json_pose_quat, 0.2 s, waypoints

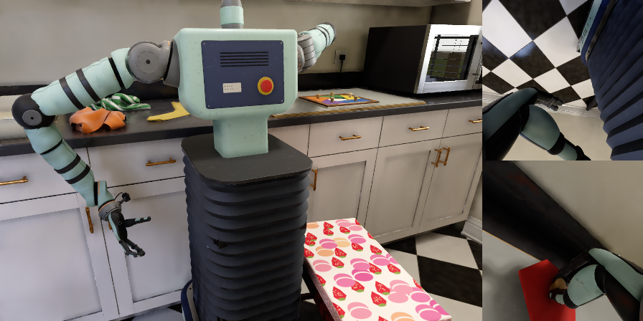R 648 -508 979, 4 -2 -100, 93 -36 4, 8, tips 12 27 104, 18 49 106, 3 46 105. L -40 306 670, -59 -81 -3, 38 -31 87, 81, tips 13 10 103, 18 -89 104, 3 -89 105. Base. Camera -840 304 1201, 87 -32 -37, -35 -94 0
{"right": {"position": [0.648, -0.508, 0.979], "rotation": [0.018, 0.826, 0.564, 0.013], "gripper": 0.008, "thumb": [0.012, 0.027, 0.104], "index": [0.018, 0.049, 0.106], "middle": [0.003, 0.046, 0.105]}, "left": {"position": [-0.040, 0.306, 0.670], "rotation": [0.586, 0.718, -0.042, -0.374], "gripper": 0.081, "thumb": [0.013, 0.010, 0.103], "index": [0.018, -0.089, 0.104], "middle": [0.003, -0.089, 0.105]}, "base": [0.000, 0.000, 0.000]}

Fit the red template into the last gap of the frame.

{"right": {"position": [0.629, -0.518, 0.992], "rotation": [0.019, 0.878, 0.478, 0.010], "gripper": 0.000, "thumb": [0.013, 0.032, 0.103], "index": [0.017, 0.044, 0.104], "middle": [0.004, 0.044, 0.104]}}
